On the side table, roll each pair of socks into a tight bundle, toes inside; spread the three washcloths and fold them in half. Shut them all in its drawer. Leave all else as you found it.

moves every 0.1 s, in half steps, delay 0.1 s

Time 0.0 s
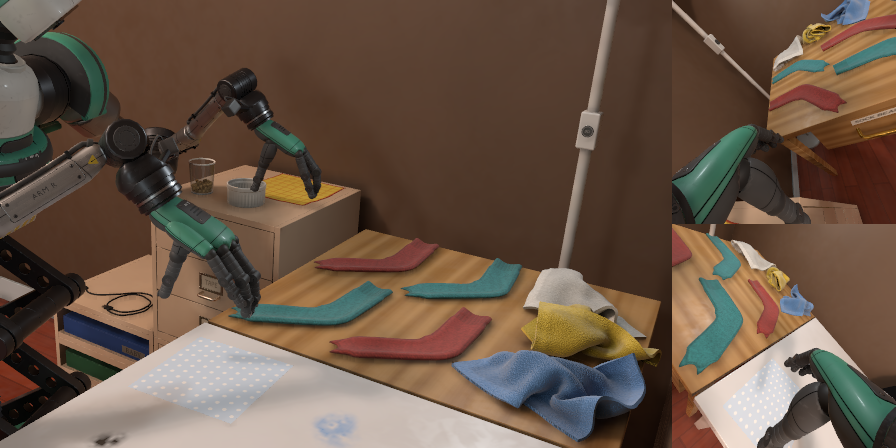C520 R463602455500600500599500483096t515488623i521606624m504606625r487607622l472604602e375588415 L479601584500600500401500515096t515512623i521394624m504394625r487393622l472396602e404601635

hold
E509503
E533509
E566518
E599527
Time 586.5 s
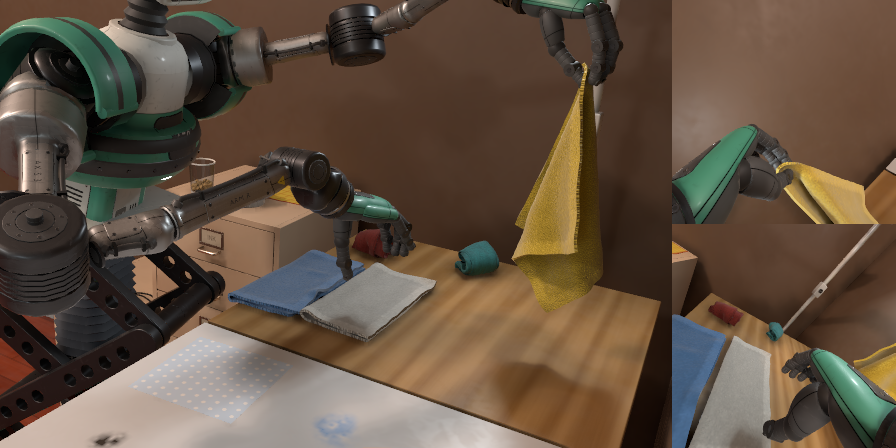C520 R517599490520597517574474562075t515503625i521593625m504593625r487595622l472596607e429572410 L581526475529591472434541563000t515458623i520442625m504446623r487447622l472445609e510525570

hold
hold
hold
hold
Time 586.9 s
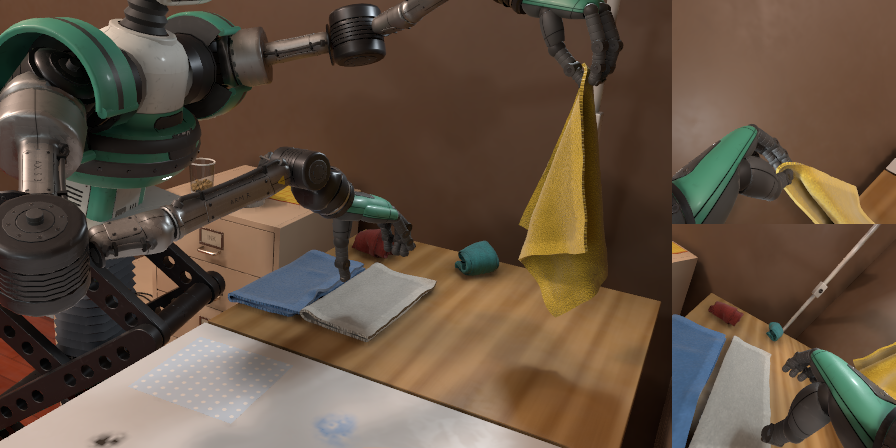C520 R517599490520597516574474562079t515500625i521594625m504594625r487595622l472596607e429572410 L581526475529591472434541563000t515458623i520442625m504446623r487447622l472445609e510525570

hold
hold
hold
hold
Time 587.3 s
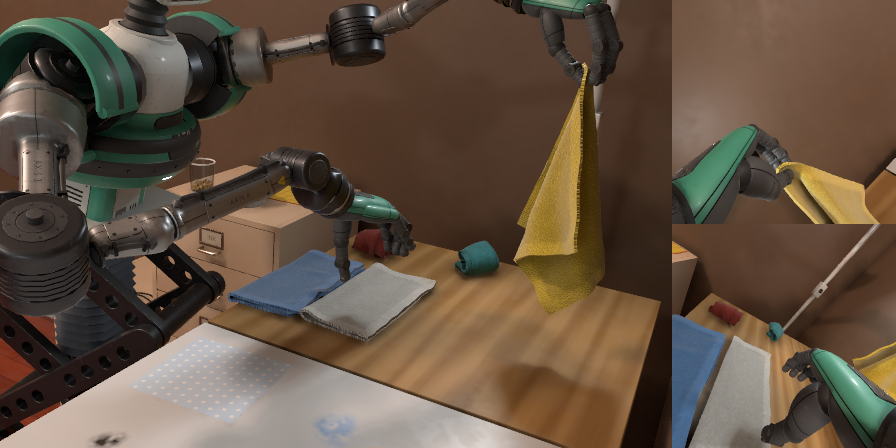C520 R518599490520597517574474562079t515500625i521594625m504594625r487595622l472596607e429572410 L581526475529591472434541563000t515458623i520442625m504446623r487447622l472445609e510525570

hold
hold
hold
hold
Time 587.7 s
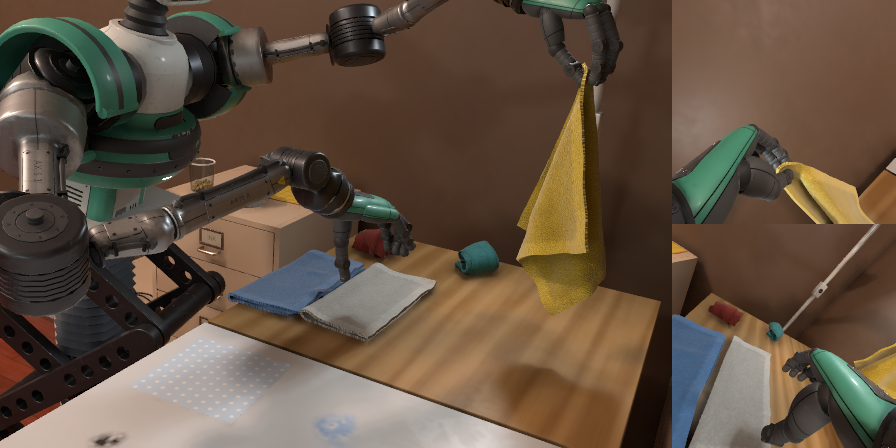C520 R518599490520597517574474562079t515500625i521594625m504594625r487595622l472596607e429572410 L581526475529591472434541563000t515458623i520442625m504446623r487447622l472445609e510525570

hold
hold
hold
hold
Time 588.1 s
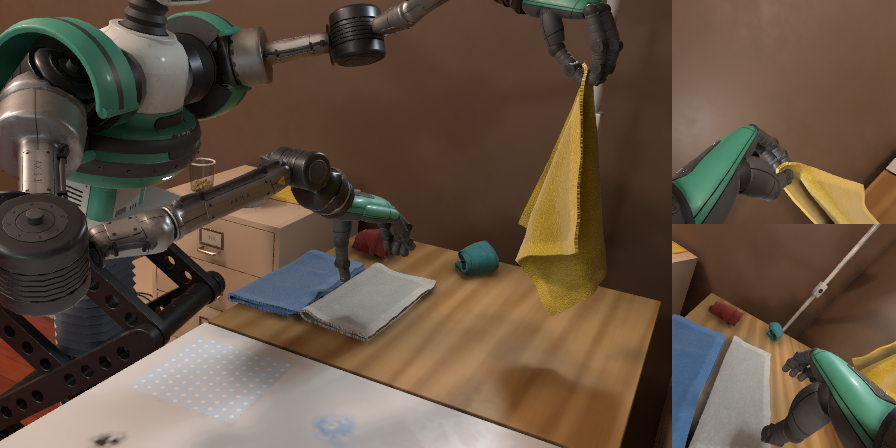C520 R518599490520597517574474562079t515500625i521594625m504594625r487595622l472596607e429572410 L581526475529591472434541563000t515458623i520442625m504446623r487447622l472445609e510525570

hold
hold
hold
hold
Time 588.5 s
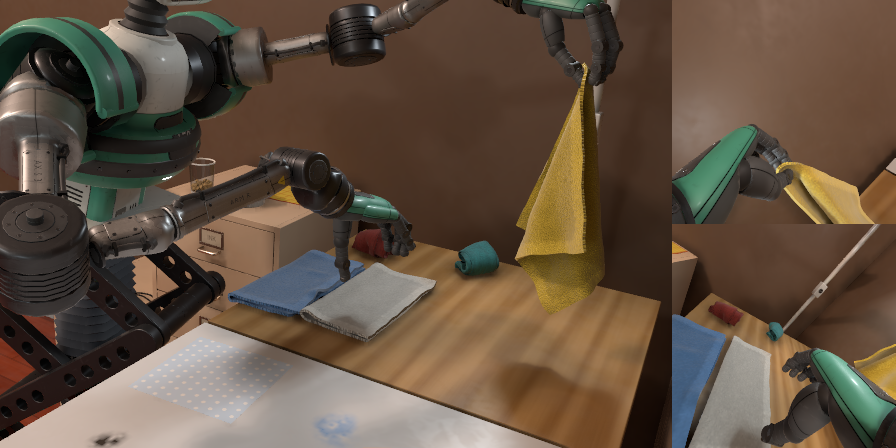C520 R518599490520597516574474562079t515500625i521594625m504594625r487595622l472596607e429572410 L581526475529591472434541563000t515458623i520442625m504446623r487447622l472445609e510525570

hold
hold
hold
hold
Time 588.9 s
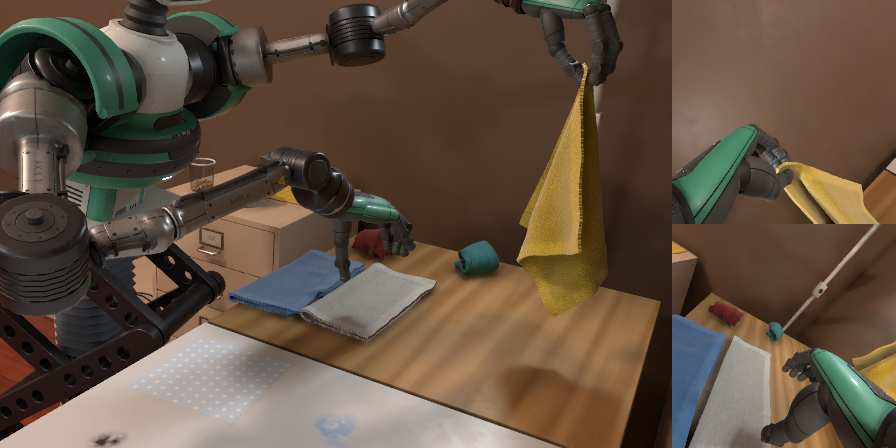C520 R518599490520597516574474562079t515500625i521594625m504594625r487595622l472596607e429572410 L581526475529591472434541563000t515458623i520442625m504446623r487447622l472445609e510525570

hold
hold
hold
hold
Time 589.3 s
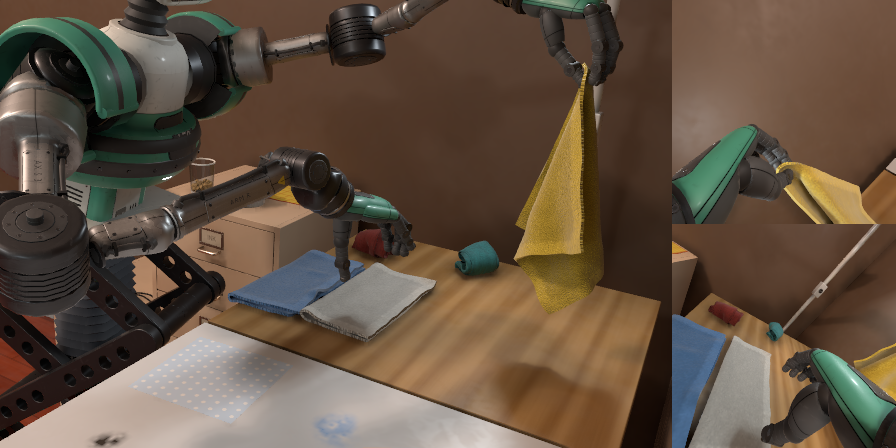C520 R518599490520597516574474562079t515500625i521594625m504594625r487595622l472596607e429572410 L581526475529591472434541563000t515458623i520442625m504446623r487447622l472445609e510525570

hold
hold
hold
hold
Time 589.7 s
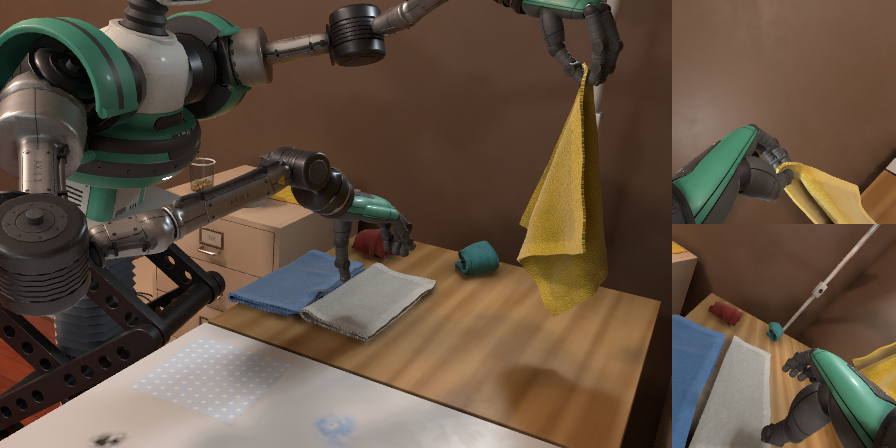C520 R518599490520597516574474562079t515500625i521594625m504594625r487595622l472596607e429572410 L581526475529591472434541563000t515458623i520442625m504446623r487447622l472445609e510525570

hold
hold
hold
hold
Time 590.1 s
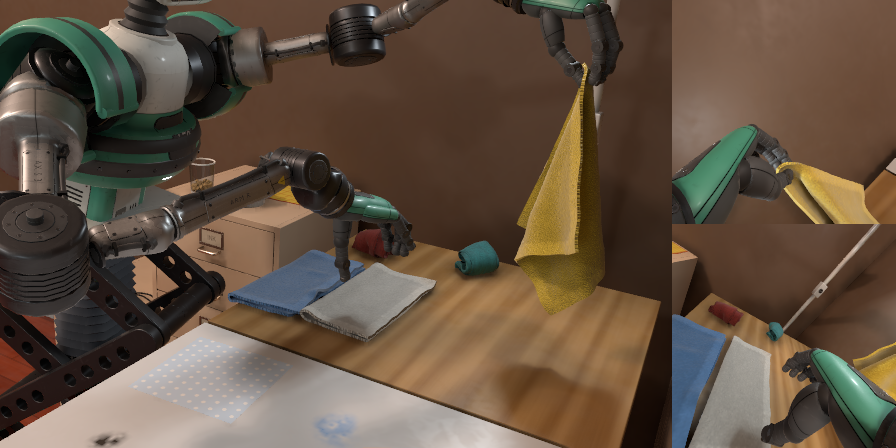C520 R518599490520597517574474562079t515500625i521594625m504594625r487595622l472596607e429572410 L581526475529591472434541563000t515458623i520442625m504446623r487447622l472445609e510525570

hold
hold
hold
hold
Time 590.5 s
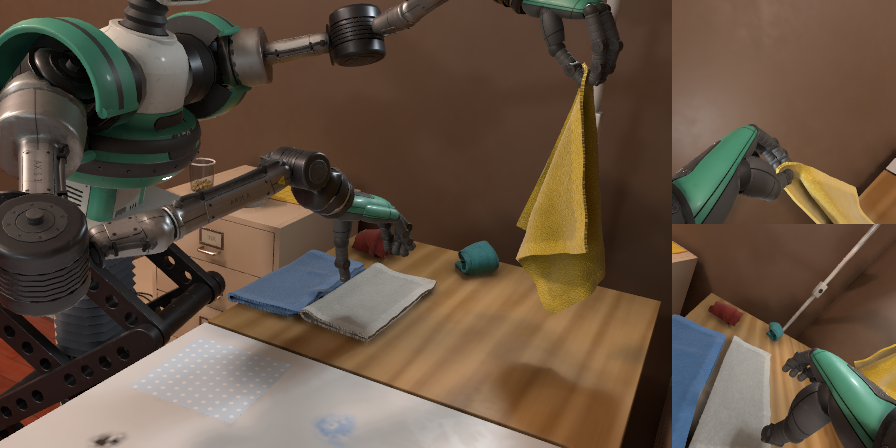C520 R518599490520597516574474562079t515500625i521594625m504594625r487595622l472596607e429572410 L581526475529591472434541563000t515458623i520442625m504446623r487447622l472445609e510525570

hold
hold
hold
hold
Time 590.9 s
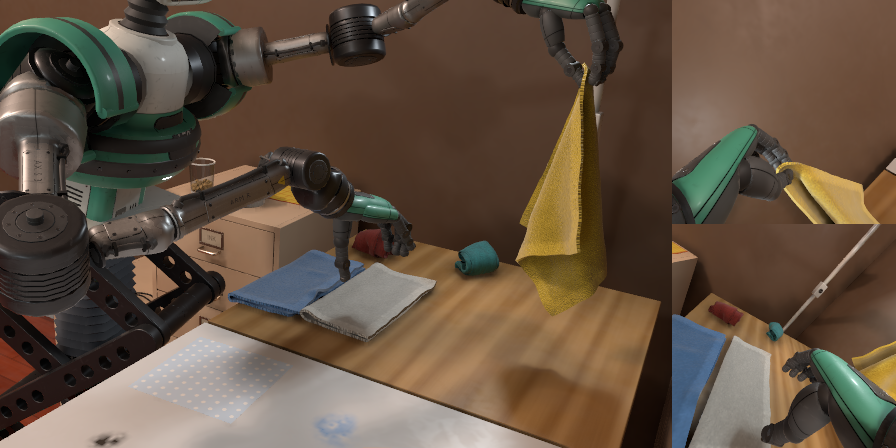C520 R518599490520597516574474562079t515500625i521594625m504594625r487595622l472596607e429572410 L581526475529591472434541563000t515458623i520442625m504446623r487447622l472445609e510525570

hold
hold
hold
hold
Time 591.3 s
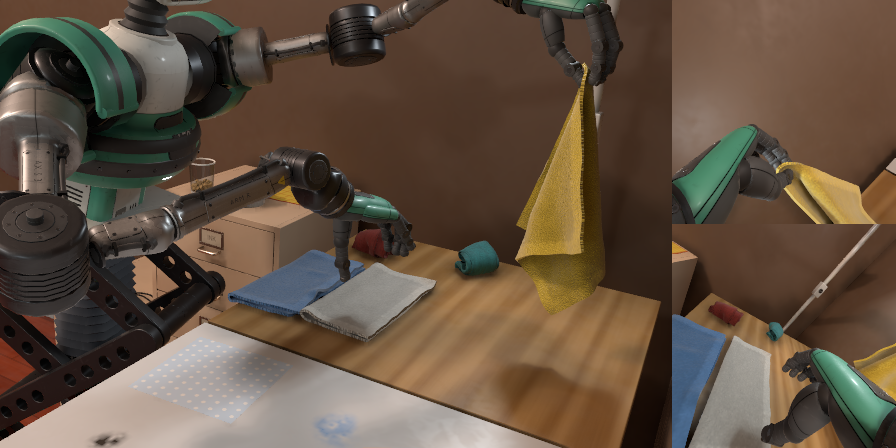C520 R518599490520597516574474562079t515500625i521594625m504594625r487595622l472596607e429572410 L581526475529591472434541563000t515458623i520442625m504446623r487447622l472445609e510525570

hold
hold
hold
hold
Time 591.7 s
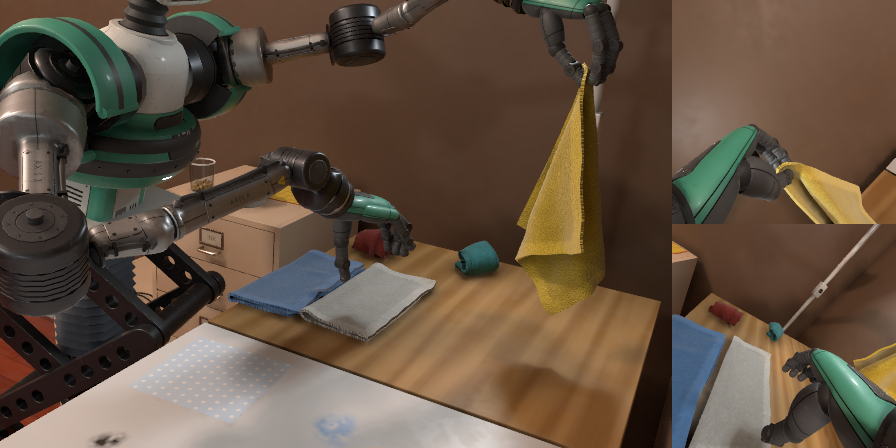C520 R518599490520597516574474562079t515500625i521594625m504594625r487595622l472596607e429572410 L581526475529591472434541563000t515458623i520442625m504446623r487447622l472445609e510525570

hold
hold
R504492493511508502500i500499501m500499500l500499500
R509486487519514504500t500501500i500497501r500497500l500497501 L499500502500502500500
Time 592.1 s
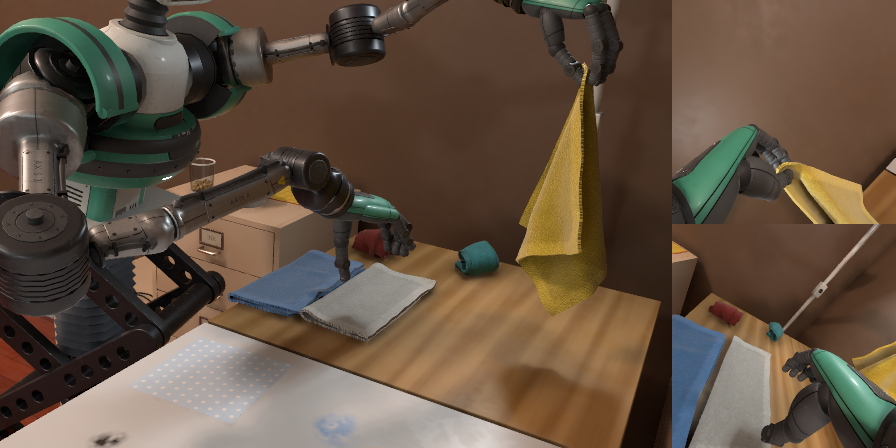C520 R518599490520597517574474562079t515500625i521594625m504594625r487595622l472596607e429572410 L581526475529591472434541563000t515458623i520442625m504446623r487447622l472445609e510525570

R509484486524516505500t500509501i500493501m500497500e482492492 L497500505500504500500
R509482487525516502500t500503500i500497500m500496500r500496500l500498501e482492492 L496498507500504500500
R509482487525516502500t500499500i500502500m500499500 L494498510500506500500
R509484487524516505500t500503500i500500499m500498500r500497500l500497501 L495500512502508501500
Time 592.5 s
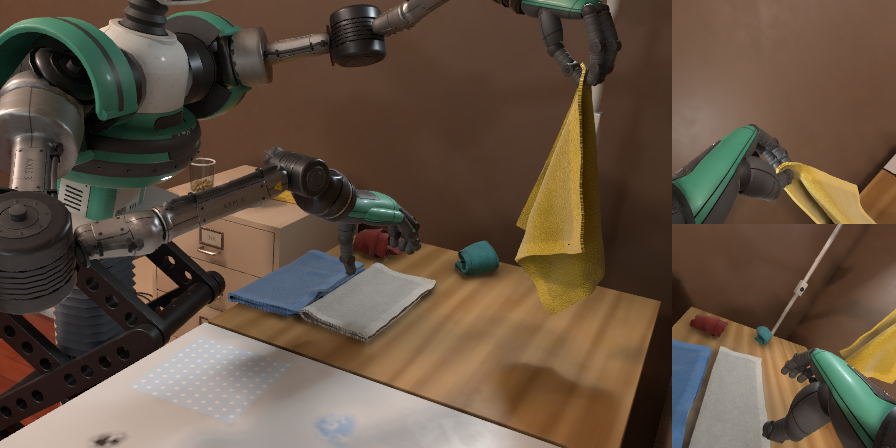C520 R520596487520593530581467549070t515505625i521589626m504592625r487592622l472593608e425571409 L580526475529591471435541565000t515458623i520442625m504446623r487447622l472445609e510525571

R509484487524518505500t500499499i500500499m500498500 L493500514502510501500
R509484487525518502500t500501499i500497499m500495500r500497500l500497501 L491500514500512500500
R510482489525516502500t500502499i500497500 L490498517500514500500
R509484487524516505500t500504500i500496500m500499500r500497500l500498500 L490498519502514501500
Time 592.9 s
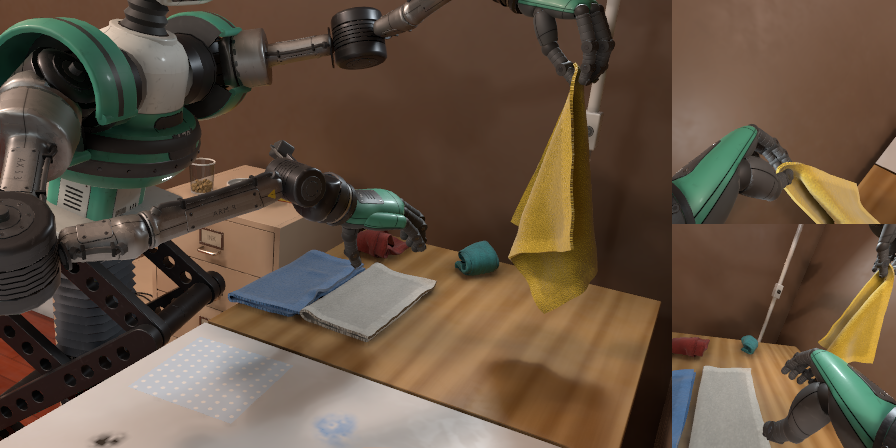C520 R522592485523587544587461531070t515504624i521589625m504589625r487589622l472590609e422571408 L579526478526592470440540569000t515458623i520442625m504446623r487447622l472445609e511527574

R509484487524516505500t500502500m500498500 L488500519502514501500
R509484487525516502500t500504500i500497500r500497500l500497500 L488500519500516502500
R508484490525518502500t500511500i500494500m500496500 L487500522500518502500
R508484490523518503500t500504500i500497500m500496500r500497500l500497500 L487500524502518501500
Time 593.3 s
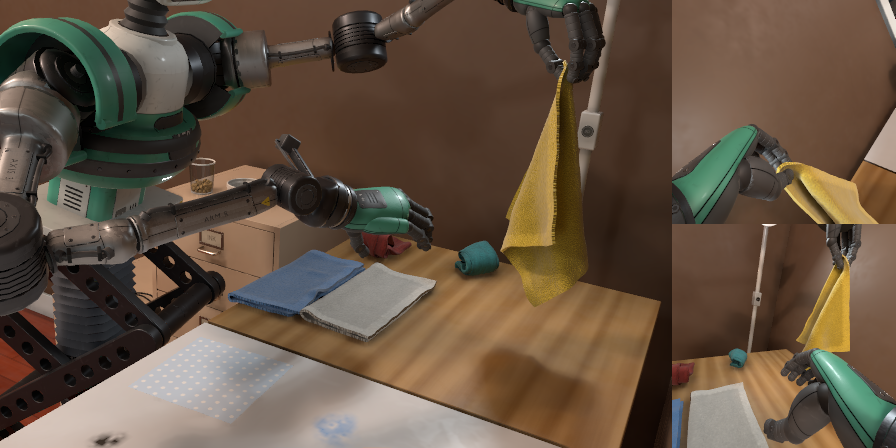C520 R524588483527577558591460511061t515509624i521585625m504585625r487585622l472586609e418572408 L576526483522592468449539577000t516458623i520442625m504446623r487447622l472445609e512529579

R507484488523516503500t500504500i500496500m500498500 L487500524502518501500
R509486487524516505500t500499500i500499500m500498500r500498500l500498500 L487500524502518501500
R509484487526516504500t500502500i500498500m500499500r500498500 L487500522502518501500
R508484490525516502500t500508499i500496500m500498499r500497500l500497500 L487500522502518501500
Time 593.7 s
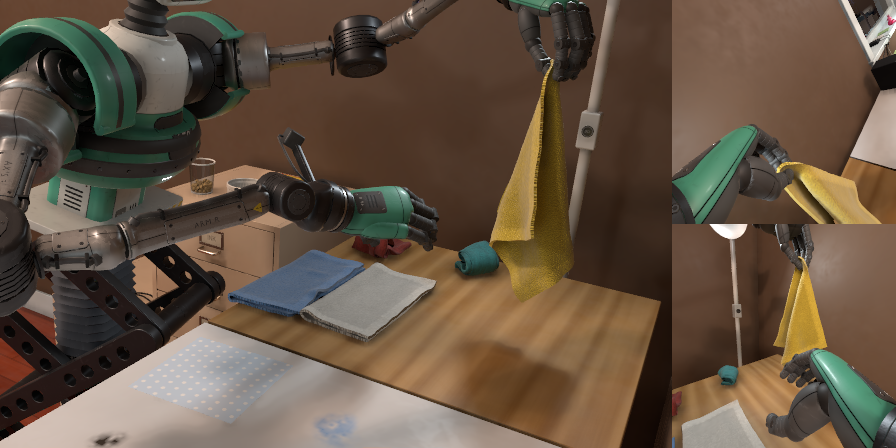C520 R527584480533567567592462492053t515514624i521580625m504582625r487582622l472584609e415574408 L573526488517593467460537584000t516458623i520442625m504446623r487447622l472445609e512531583

R508486490523518503500t500501500i500499500m500499500 L487500524500518502500
R508486490524518505500t500506500i500496500m500497500r500497500l500497500 L487498524500518502500
R508484490524516505500t500498500i500499500m500498500 L487498522502516501500
R508484490523516503500t500501500m500499500r500497500l500497500 L488500519502516501500
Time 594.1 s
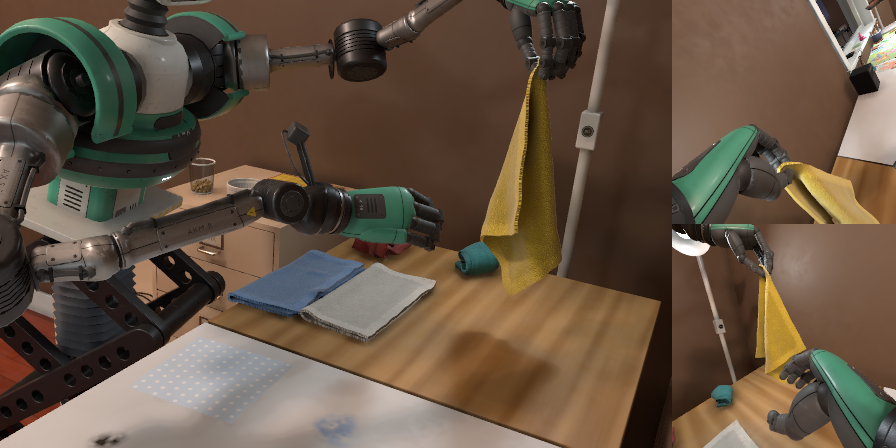C520 R529581478541555573591468474045t515519624i521577625m504580625r487579622l472580609e413579411 L570526492512593465471537589000t516458623i520442625m504446623r487447622l472445609e512533585

R508484492525516502500t500507499i500496500m500498500 L488500519500516502500
R510484491525516502500t500501500i500497500m500495500r500497500l500497500 L490500519500514502500
R510484491523518503500e498536525 L492500516502512500500
R508484490524518505500t500502500i500499500m500499500r500497500l500497500e498538527 L491498514502512500500
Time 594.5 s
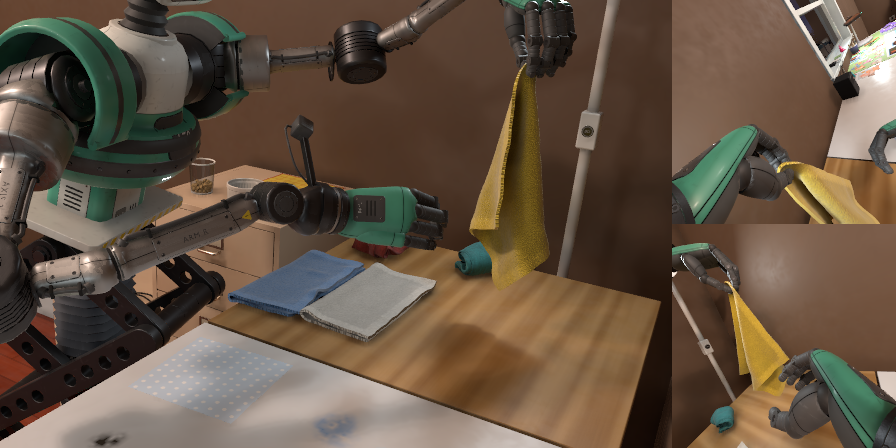C520 R531577476549542577587475458038t515522624i521574625m504576625r487576622l472577609e412587416 L568527496507593465481536591000t516458623i520442625m504446623r487447622l472445609e512534586

R508484490526516504500t500500501i500499500m500499500e500540533 L491498513502512501500
R508486492525516502500t500502500i500498500r500496500l500497500e501542537 L493500512500510502500
R508484492523516503500t500508498i500495499m500496499e503542540 L494498510500508500500
R508484492524518505500t500503500i500496500m500496500r500497500l500497500e506542542 L496500507
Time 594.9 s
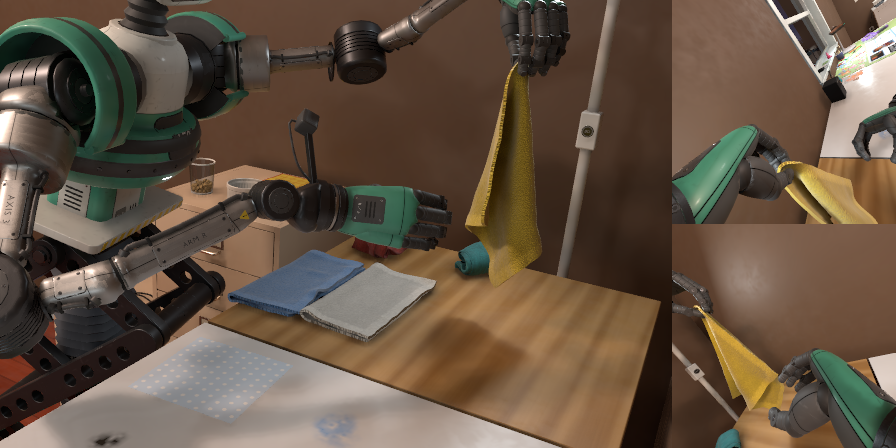C520 R533573474557529577582487444036t515522624i521572625m504574625r487572622l472574609e412595423 L566527499504594465488535593000t516458623i520442625m504446623r487447622l472445609e512534586

R508484492524518505500m500496501e508538543 L497498505502504500500
R506486492523516503500t500501500m500500501 L497500503
R505490495515510501500t500499500m500499500
hold
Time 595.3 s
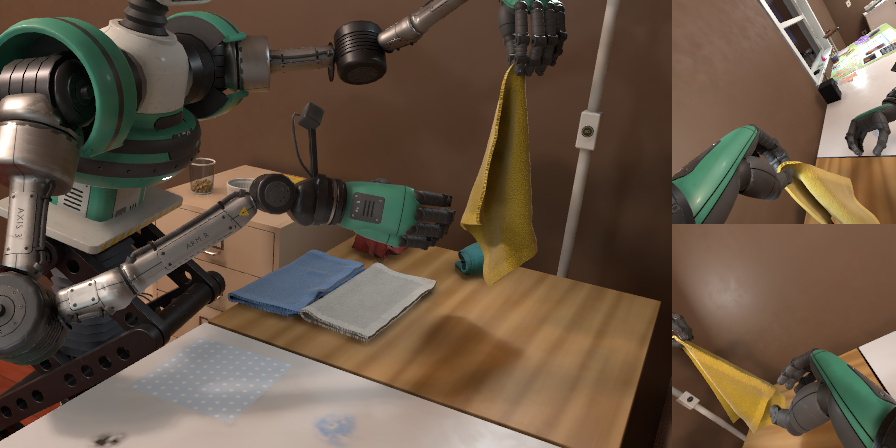C520 R535570472566518573574500433029t515526624i521569625m504571626r487570622l472572609e414602431 L565527500504594466491534594000t516458623i520442625m504446623r487447622l472445609e512534586

hold
Rm500499500
hold
hold
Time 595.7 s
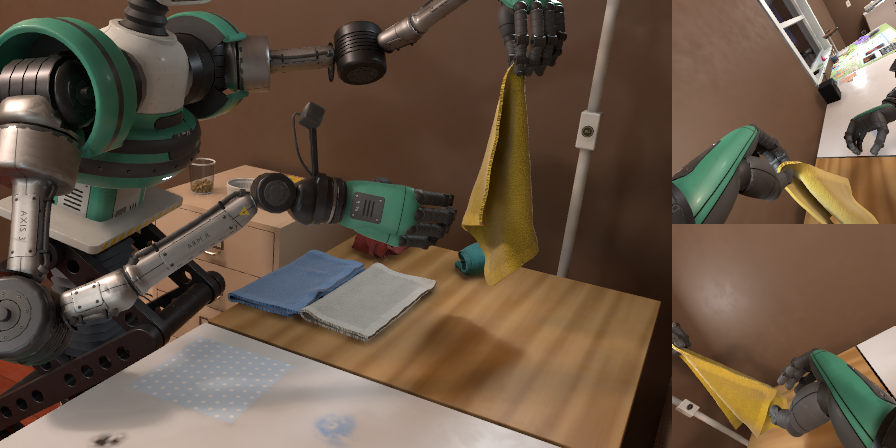C520 R535570472566517573574500433030t515525624i521569625m504570625r487570622l472572609e414602431 L565527500504594466490534594000t516458623i520442625m504446623r487447622l472445609e512534586

hold
hold
hold
hold
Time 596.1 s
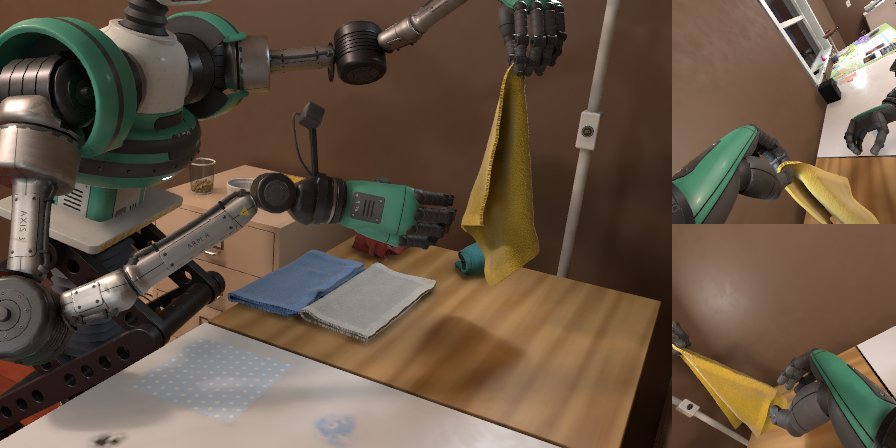C520 R535570472566517573574500433030t515525624i521569625m504569625r487570622l472572609e414602431 L565527500504594466490534594000t516458623i520442625m504446623r487447622l472445609e512534586

hold
hold
hold
hold
hold
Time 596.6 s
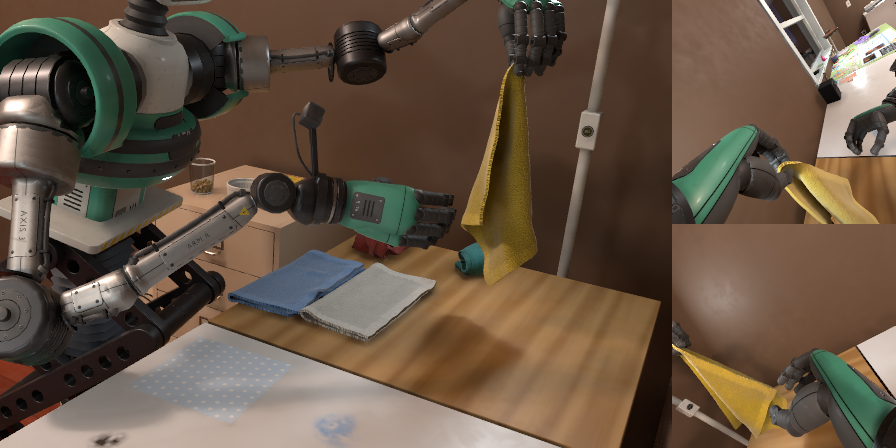C520 R535570472566517573574500433030t515525624i521569625m504569625r487570622l472572609e414602431 L565527500504594466490534594000t516458623i520442625m504446623r487447622l472445609e512534586

hold
hold
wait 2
R517504510i500501500
R536510522l501501500
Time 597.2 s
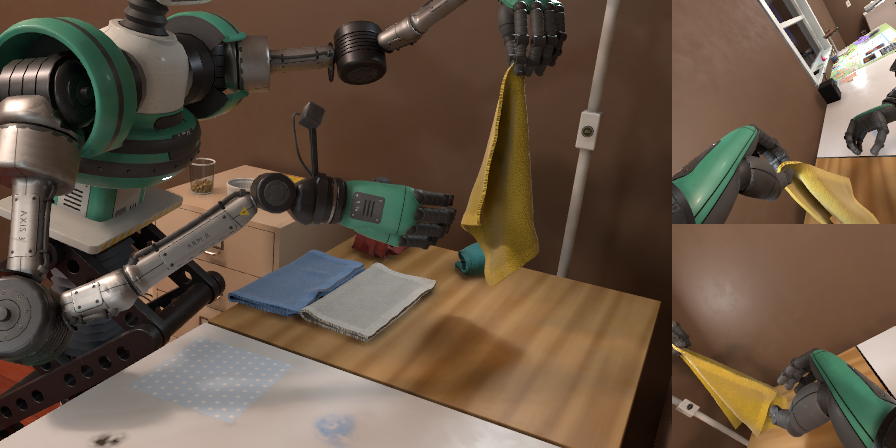C520 R536570472566517573574500433030t515525624i521569625m504569625r487570622l472572609e414602431 L565527500504594466490534594000t516458623i520442625m504446623r487447622l472445609e512534586

R544512529
R544512529t500499500m500501500
R543510527
R543510525r500501500
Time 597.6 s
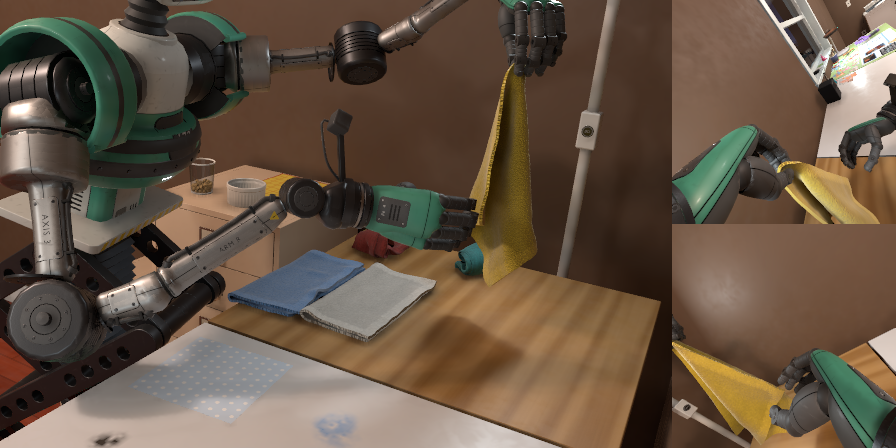C520 R545573478566517573574500433031t515524624i521570625m504570625r487570622l473573609e422605437 L565527500504594466490534594000t516458623i520442625m504446623r487447622l472445609e512534586

R541512525
R539512526
R525506517
hold
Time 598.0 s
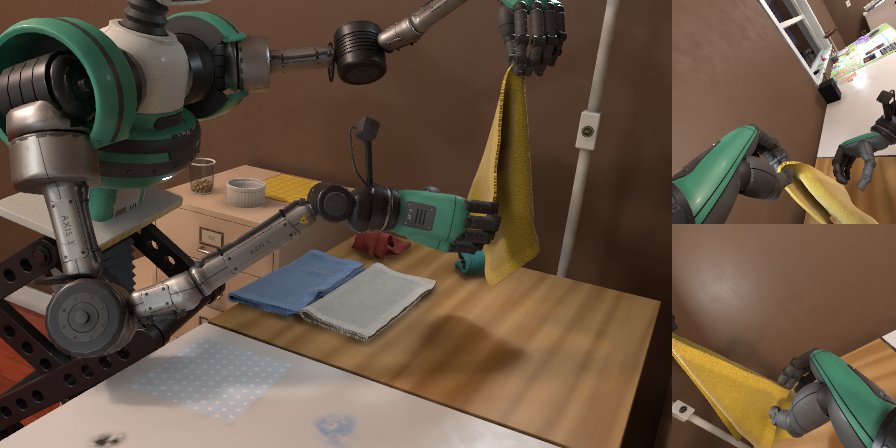C520 R554575483566517573574500433031t515524624i521570625m504570625r487571622l473573609e431606444 L565527500504594466490534594000t516458623i520442625m504446623r487447622l472445609e512534586

hold
hold
hold
hold
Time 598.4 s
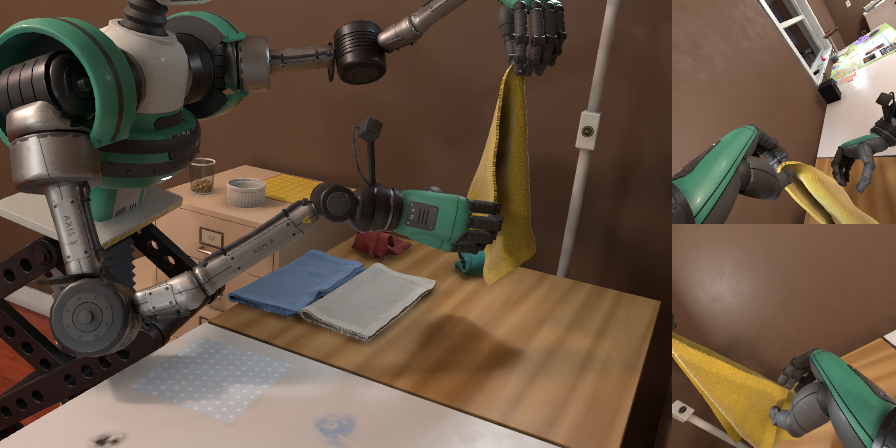C520 R554575483566517573574500433031t515524624i521570625m504570625r487571622l473573609e431606444 L565527500504594466490534594000t516458623i520442625m504446623r487447622l472445609e512534586

hold
hold
hold
hold
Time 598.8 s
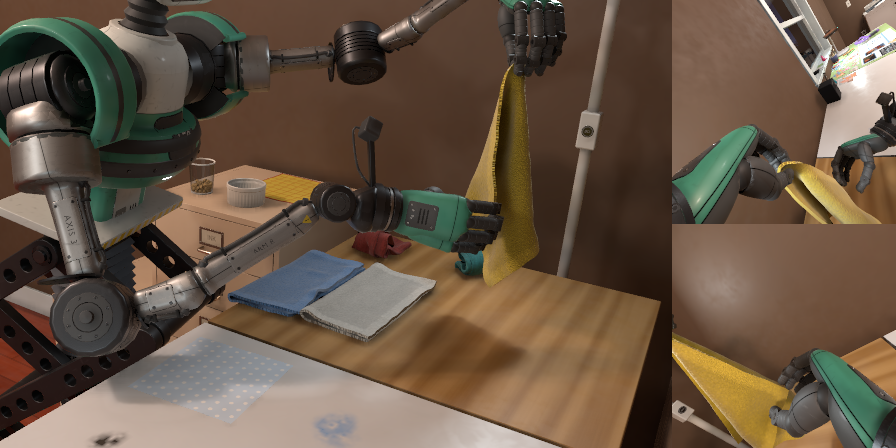C520 R554575483566517573574500433031t515524624i521570625m504570625r487571622l473573609e431606444 L565527500504594466490534594000t516458623i520442625m504446623r487447622l472445609e512534586

hold
hold
hold
hold
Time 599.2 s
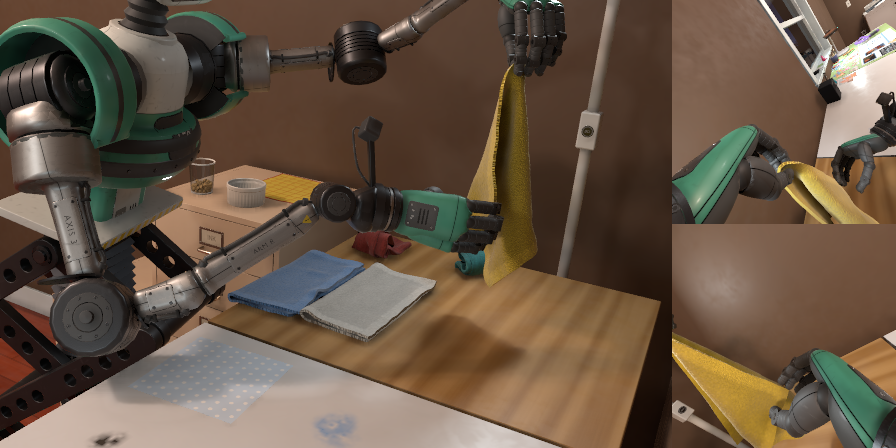C520 R554575483566517573574500433031t515524624i521570625m504570625r487571622l473573609e431606444 L565527500504594466490534594000t516458623i520442625m504446623r487447622l472445609e512534586

hold
hold
hold
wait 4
R496498491t500498500i500502500m500502500r500502500l500502500
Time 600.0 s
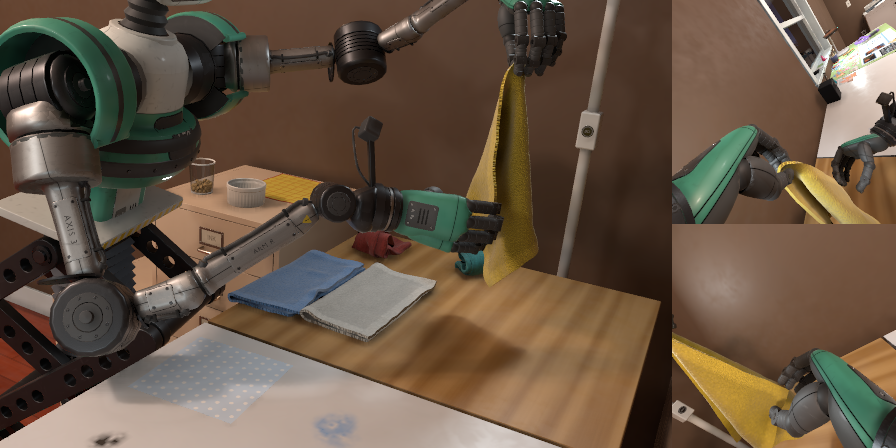C520 R554575483566517573574500433031t515524624i521570625m504570625r487571622l473573609e431606444 L565527500504594466490534594000t516458623i520442625m504446623r487447622l472445609e512534586

R491496481t500496500i500504500m500503500r500503500l500504500
R489496478i500504500m500504500r500503500
R487496479t500497500r500502500l500503500
R489494478t500497500i500503500m500503500r500503500l500503500e487490472
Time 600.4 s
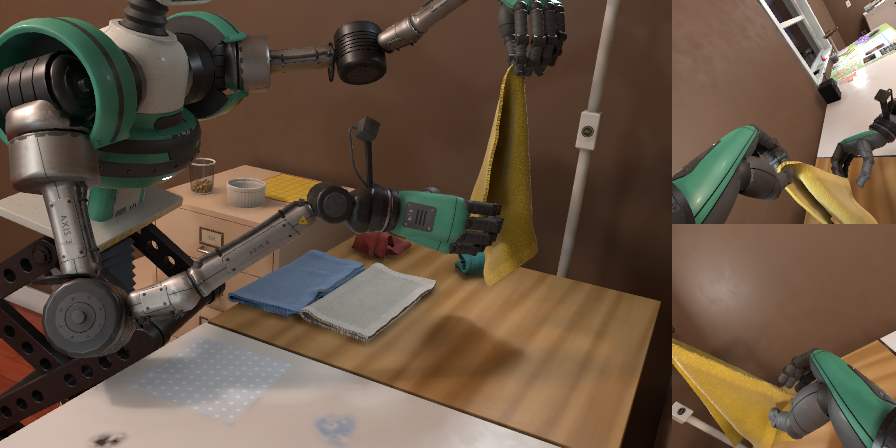C520 R553575480566517573574500433038t515521624i521573625m504573625r487574622l473576609e430605441 L565527500504594466490534594000t516458623i520442625m504446623r487447622l472445609e512534586

R490494482e490488474
R493496489e492494485
Re497498497
hold
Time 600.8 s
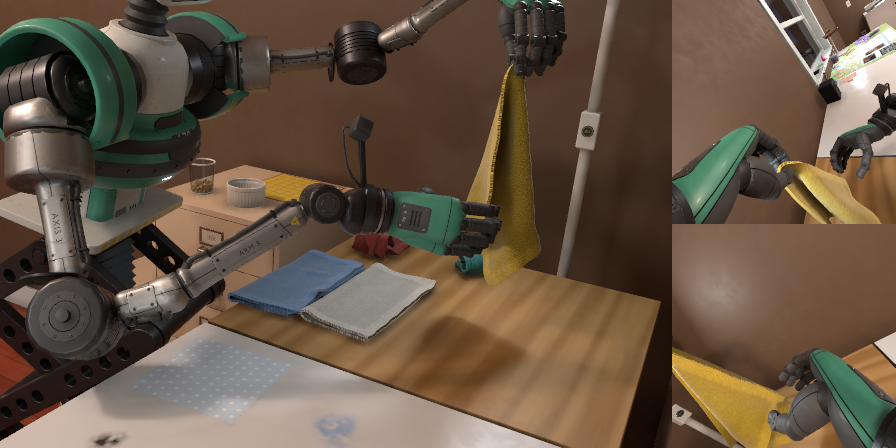C520 R551574476566517573574500433043t515518624i521576625m504576625r487577622l473579609e427604437 L565527500504594466490534594000t516458623i520442625m504446623r487447622l472445609e512534586

R500500500
hold
hold
hold
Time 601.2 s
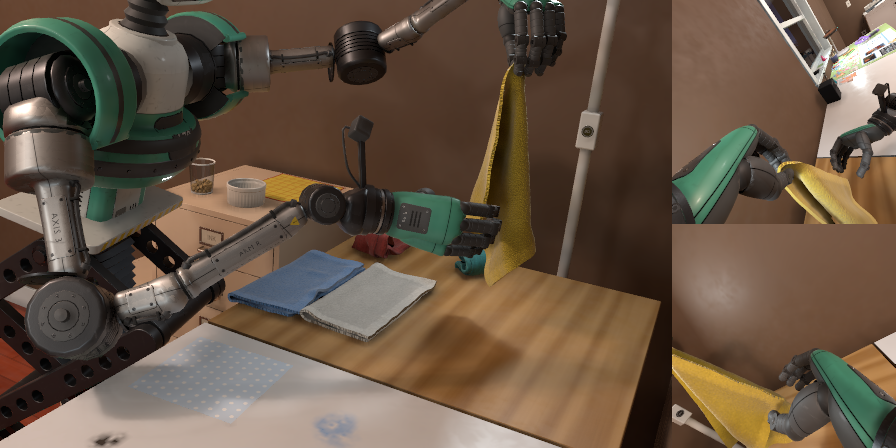C520 R551574476566517573574500433043t515518624i521576625m504576625r487577622l473579609e427603437 L565527500504594466490534594000t516458623i520442625m504446623r487447622l472445609e512534586

hold
hold
hold
hold
